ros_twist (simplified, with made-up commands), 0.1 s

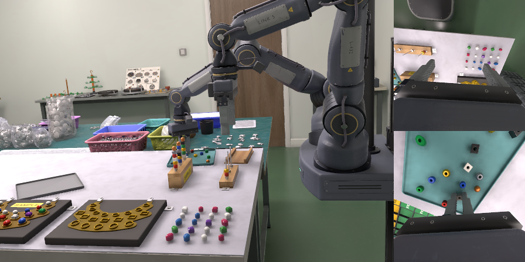R 617 -177 873, 0 0 -100, 81 59 -1, 12. L 363 330 1079, 0 0 -100, 0 100 0, 110. Base. Camera 208 1390 1297, 22 -95 -21, -98 -20 -8

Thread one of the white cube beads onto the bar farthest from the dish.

right_twist: {linear: {x: 0.000, y: 0.000, z: 0.080}, angular: {x: 0.00, y: 0.00, z: 0.00}}
right_gripper: {position: 0.000}
left_twist: {linear: {x: 0.000, y: 0.000, z: 0.000}, angular: {x: 0.00, y: 0.00, z: 0.00}}
left_gripper: {position: 0.110}
cmd_vel: {linear: {x: 0.000, y: 0.000}, angular: {z: 0.00}}
